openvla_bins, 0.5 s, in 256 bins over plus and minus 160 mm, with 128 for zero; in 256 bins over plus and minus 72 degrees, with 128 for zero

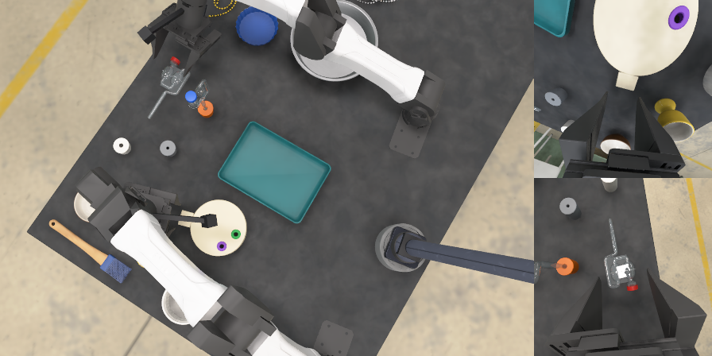R -211 -251 992, -31 56 77, -86 -51 2, 75. L -193 80 946, 0 4 100, -24 97 -4, 48. Camera 1001, 0 -16 -99

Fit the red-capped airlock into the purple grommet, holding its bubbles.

133 138 141 126 132 127 255 132 132 153 123 134 128 163
